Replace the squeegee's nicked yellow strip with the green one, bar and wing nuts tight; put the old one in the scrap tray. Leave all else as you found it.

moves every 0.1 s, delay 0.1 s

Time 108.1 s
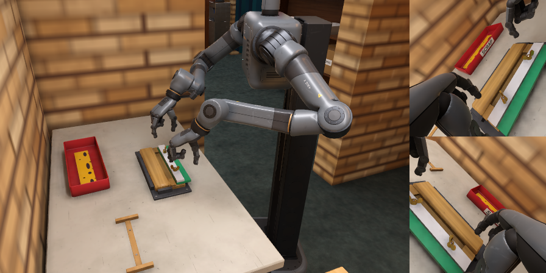C528 R459646541500600500417500444046t517504622i527589624m506544575r487540567e499603645 L483645484500600500600500497046t517496624i527411625m506457574r487460567e595597461

R475483508501512500500 L486484472
R479486507501510500500 L488486476
R484490505500508500500 L491490481
R489493504500506500500 L494493487
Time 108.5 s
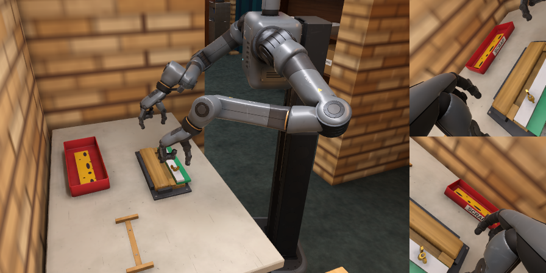C528 R448639545500600500408500461046t517504622i527589624m506544575r487540567e496601642 L477638471500600500600500497046t517496624i527411625m506457574r487460567e590592455

R495496502 L497496493
R498498501
hold
hold
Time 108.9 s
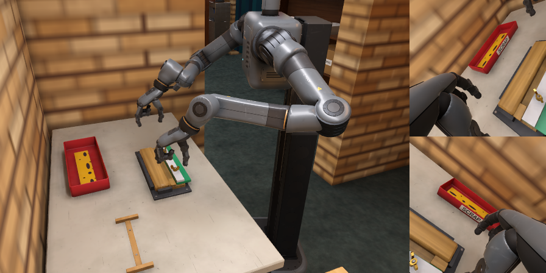C528 R447638545500600500407501463046t517504622i527589624m506544575r487540567e496601641 L476637469500600500600500497046t517496624i527411625m506457574r487460567e589591454

hold
hold
hold
hold
